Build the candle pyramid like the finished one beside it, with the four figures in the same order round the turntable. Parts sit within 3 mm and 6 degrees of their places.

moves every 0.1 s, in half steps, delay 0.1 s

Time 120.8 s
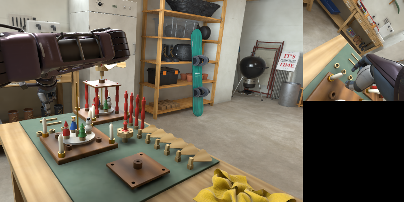C515 R411562464510599505448501585018t513518604i513561606m505537562r492534556l482532550e477501414

R585460559493536513500
R589474560494536515500
R589484558494536515500
R589488554496536515500
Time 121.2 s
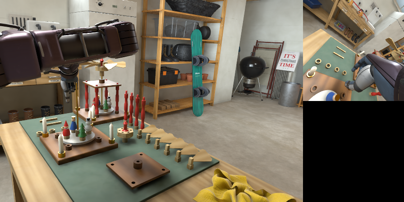C515 R429557475500600499471501596018t513518604i513561606m505537562r492534556l482532550e483498408

R588488550497536512500
R590488544498536514500e516506484
R593490540500536514500e516502482
R595490536500538514500
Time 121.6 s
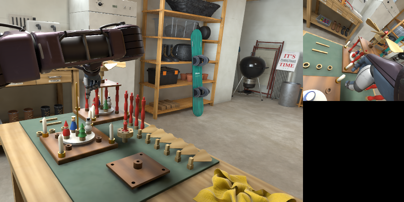C515 R448555484489599499496500600018t513518604i513561606m505537562r492534556l482532550e487499404

R596490529502538514500
R599488525502538516500
R601488519504536516500
R604488516504536514500
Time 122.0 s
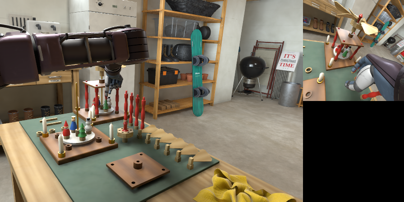C515 R468553489479598505522500598018t513518604i513561606m505537562r492534556l482532550e490502400

R608490512504536514500e512504485
R608490510506534513500
R602492509507530511500
R589498506505526508500
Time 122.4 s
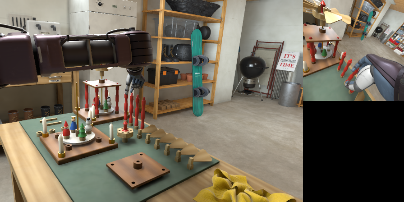C515 R490551492471595513543500590018t513518604i513561606m505537562r492534556l482532550e492504397

R567506507503520506500
R545514505502514504500
R525512503
R508506499502504500500
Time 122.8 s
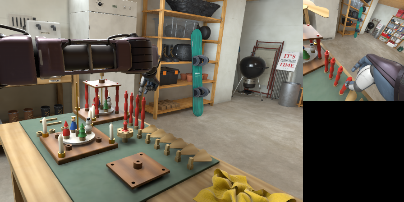C515 R499554493470594517551500586018t513518604i513561606m505537562r492534556l482532550e492507398

hold
R498498498
hold
hold
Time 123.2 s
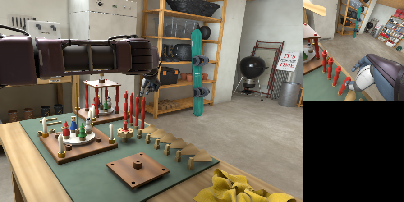C515 R499554493471594518551500586018t513518604i513561606m505537562r492534556l482532550e492507398

hold
hold
R496496498
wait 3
R496520498
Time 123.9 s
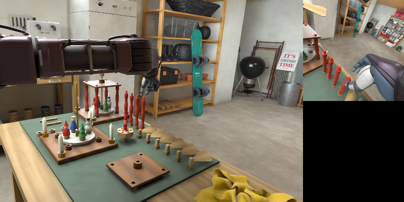C515 R499553493471594518551500586018t513518604i513561606m505537562r492534556l482532550e492507398

R496540498
R496546498
R498536498
R498520498
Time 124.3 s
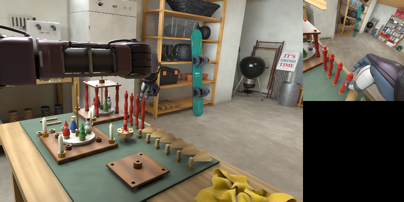C515 R499562493470594518551500586018t513518604i513561606m505537562r492534556l482532550e492511398

hold
hold
hold
Rt500505500i500494500
R496498500
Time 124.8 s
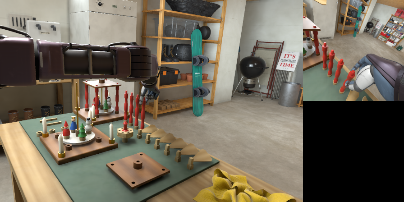C515 R499563493471594518551500586017t513519604i513560606m505537562r492534556l482532550e492512398

Rt500505500i500493499
Rt499504500i500493499
Rt499504500i500494500
hold
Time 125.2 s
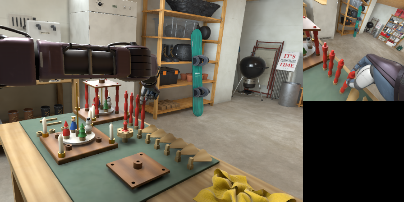C515 R499562493471594518551500586008t512524605i513552605m505537562r492534556l482532550e492512398

Rt500503499i500498499l500501500
R498500498t501507498i501494497m500500497r500500498l500501499
Rl501500498
Rt501508498i501492498r500500497l501500498
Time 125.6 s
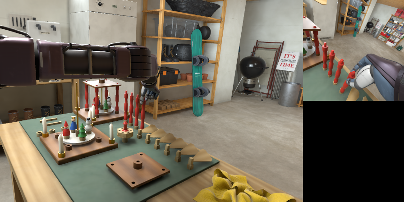C515 R499563493471594518551500586006t513525604i513551605m505537560r492534554l482533548e492512398

Rm500500497l500500498
Rr500500498l500500498
Rm500500497r500500498l500500498
hold
Rm500500497r500500498l500501498
R498496500
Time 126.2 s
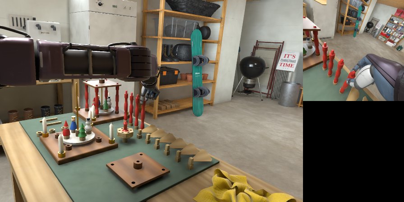C515 R499563493471594518551500586006t513525604i513551605m505537556r492534551l482533545e492512398

R498478498
R494458497500498500500r500501499l500501499
R471446489500492500500
R443450480500486500500e513466476
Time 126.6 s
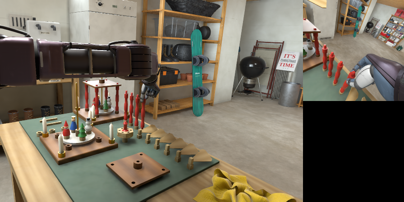C515 R498557493470594517550500586007t513525604i513551605m505537555r492534549l482534544e493509397

R420464471500480500500e517468470
R409480462498476500500r499501499e515478474
R404488452498472500500e517484468
R407492444498472500500
